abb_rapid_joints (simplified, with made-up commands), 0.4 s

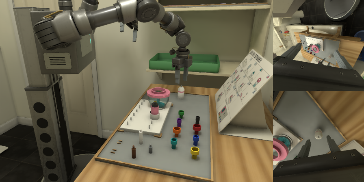R joints 108 -9 -132 62 -55 36 -147, 619 -24 114, 0 0 -100, 73 69 1, 54. L joints 160 -17 146 140 71 34 157, 340 137 331, -6 -59 -80, 51 67 -53, 110. Torso joints 689. Base. Camera 420 -1072 440, -3 94 -35, 100 3 -2
T_ROB_R: MoveAbsJ [108.4,-9.4,-132.4,62.2,-55.3,36.1,-147.3], v10, fine, tool0;
T_ROB_R: g_MoveTo 54.3;
T_ROB_L: MoveAbsJ [160.5,-17.1,146.2,139.9,71.3,34.5,156.9], v10, fine, tool0;
T_ROB_L: g_MoveTo 110.0;
Set_torso [689.2];
Set_base [0.0,0.0,0.0];

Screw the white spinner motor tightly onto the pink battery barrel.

T_ROB_R: MoveAbsJ [107.2,-10.3,-133.6,60.8,-54.8,36.4,-148.1], v30, fine, tool0;
